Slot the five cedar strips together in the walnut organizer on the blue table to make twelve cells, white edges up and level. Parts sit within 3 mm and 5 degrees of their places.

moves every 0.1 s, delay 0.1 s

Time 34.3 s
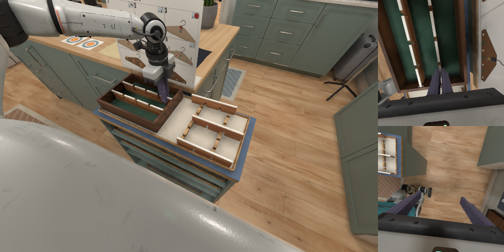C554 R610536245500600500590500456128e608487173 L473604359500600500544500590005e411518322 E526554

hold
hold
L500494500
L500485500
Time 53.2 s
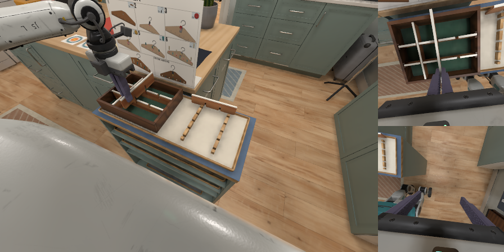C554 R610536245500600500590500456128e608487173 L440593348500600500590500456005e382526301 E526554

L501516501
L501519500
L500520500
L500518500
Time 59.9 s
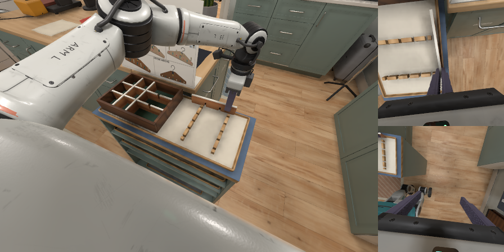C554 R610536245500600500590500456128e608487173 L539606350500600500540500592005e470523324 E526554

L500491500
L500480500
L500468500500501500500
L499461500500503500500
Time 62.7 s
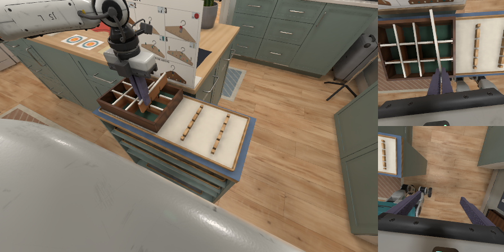C554 R610536245500600500590500456128e608487173 L458588340501600500592499461005e390521309 E526554

L493509503501505501500
L499503501
hold
hold
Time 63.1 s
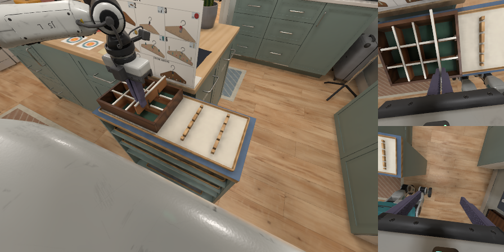C554 R610536245500600500590500456128e608487173 L455592341500600500589500455005e388523307 E526554

hold
L500504500
L500509500
L501513500
L501515500
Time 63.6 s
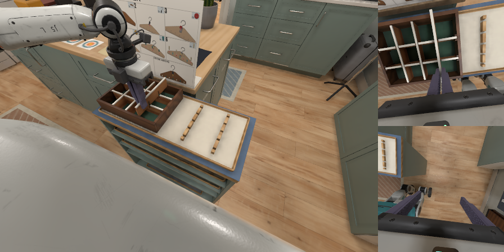C554 R610536245500600500590500456128e608487173 L455594341500600500590500455005e388524308 E526554

L500519500
L500520500
L500518500e501500501
L500513501
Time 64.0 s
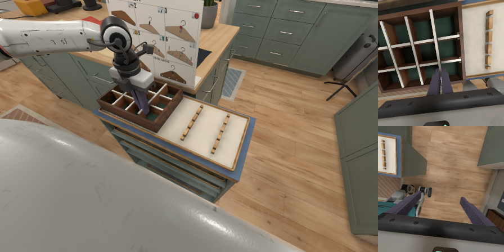C554 R610536245500600500590500456128e608487173 L455603341500600500590500455005e388525308 E526554

L500507500
L500502500500499500500
hold
hold
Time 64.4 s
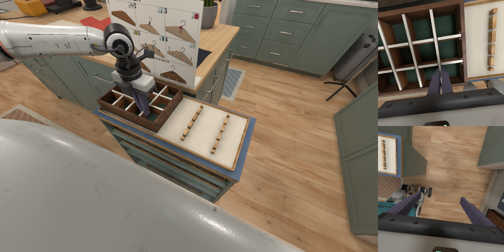C554 R610536245500600500590500456128e608487173 L455604341500600500590500456005e389525309 E526554

hold
L500502500500500500521
hold
hold
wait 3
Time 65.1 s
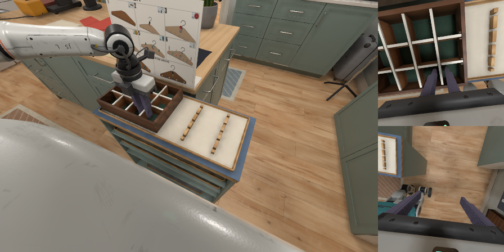C554 R610536245500600500590500456128e608487173 L455605341500600500590500456026e389525309 E526554

L500494499
L500486500
L500475500
L499465499
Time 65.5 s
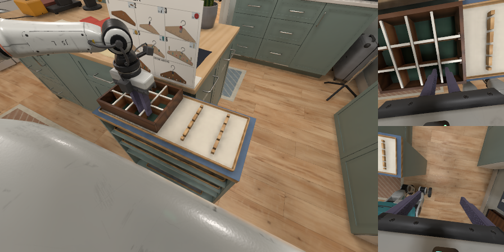C554 R610536245500600500590500456128e608487173 L455599341500600500590500456026e388524308 E526554

L495459497
L487459491
L478465485
L469475480
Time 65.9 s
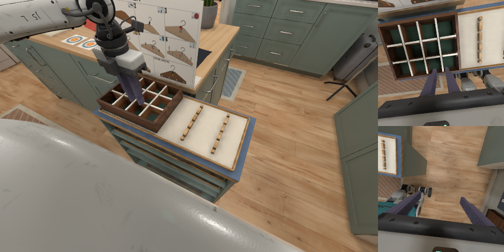C554 R610536245500600500590500456128e608487173 L450582337500600501590500456026e383523303 E526554

L465482477499500500500
L465485476
L470487480
L479491486
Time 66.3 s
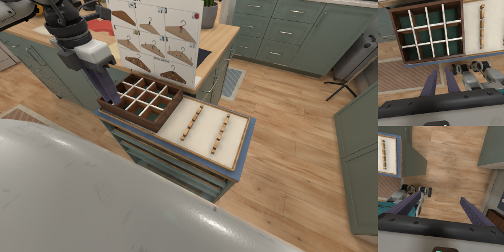C554 R610536245500600500590500456128e608487173 L436575328501600501590499456026e374530290 E526554

L488496492
L495499497
hold
L500500500
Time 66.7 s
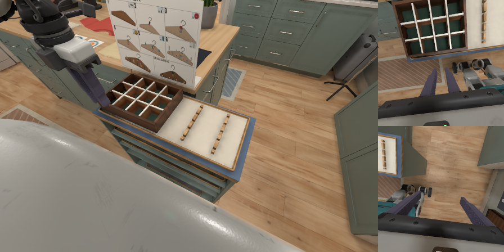C554 R610536245500600500590500456128e608487173 L432574326500600500590500456026e373532288 E526554

hold
hold
hold
hold
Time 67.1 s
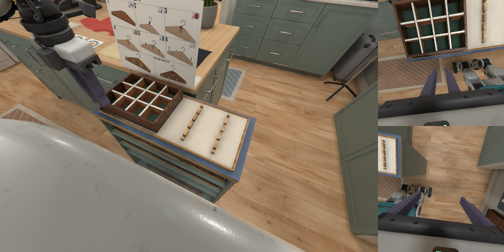C554 R610536245500600500590500456128e608487173 L432574326500600500590500456026e373532288 E526554

hold
hold
hold
hold
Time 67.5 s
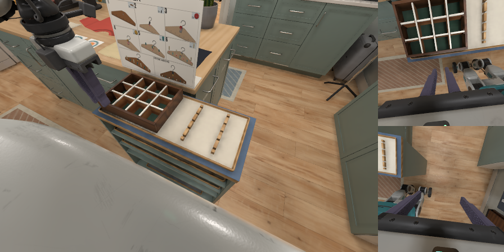C554 R610536245500600500590500456128e608487173 L432574326500600500590500456026e373532288 E526554

done
